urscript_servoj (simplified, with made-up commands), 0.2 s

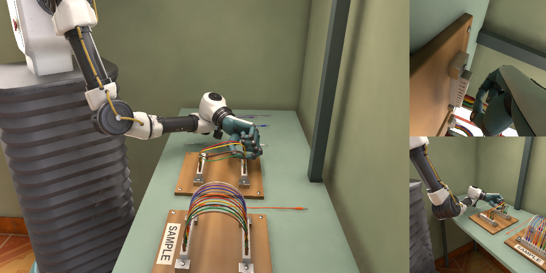R joints 2 20 79 -53 -85 21, 319 -548 50, -60 -71 -36, 76 -65 -1, 0, tips 18 39 105, 19 54 106, 7 44 68, -10 41 61, -21 40 56. Torso joints 365. Base. Camera -226 -1154 513, 51 74 -44, 82 -57 -1
servoj([0.0399, 0.3556, 1.3859, -0.9242, -1.4854, 0.3654])
rq_move(255)
set_thumb([0.018, 0.039, 0.105])
set_index([0.019, 0.054, 0.106])
set_middle([0.007, 0.044, 0.068])
set_ring([-0.010, 0.041, 0.061])
set_little([-0.021, 0.040, 0.056])
set_torso([0.365])
set_base([0.000, 0.000, 0.0000])

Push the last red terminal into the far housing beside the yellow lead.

servoj([0.0557, 0.3397, 1.4040, -0.9448, -1.5039, 0.3361])
rq_move(226)
set_thumb([0.018, 0.027, 0.108])
set_index([0.017, 0.065, 0.108])
set_middle([0.007, 0.044, 0.073])
set_ring([-0.010, 0.041, 0.065])
set_little([-0.021, 0.040, 0.058])
set_base([0.000, 0.000, -0.0001])
